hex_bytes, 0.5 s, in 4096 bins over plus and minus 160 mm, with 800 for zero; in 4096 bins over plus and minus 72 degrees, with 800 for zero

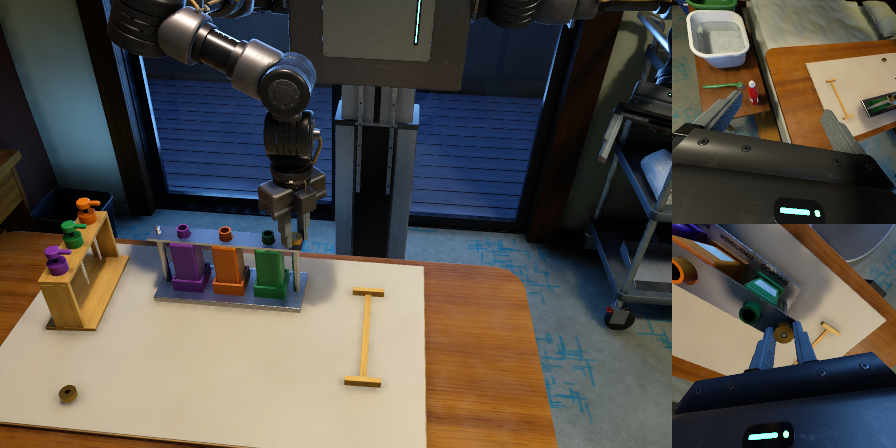R -70 665 825, 0 100 0, 76 0 65, 25. L 467 473 759, -42 64 -64, -85 -3 53, 110. Base. Camera 820, 0 61 79, 100 -1 0

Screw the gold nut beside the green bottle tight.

7FA7F6801800800800AB9800800800800800800000800800800
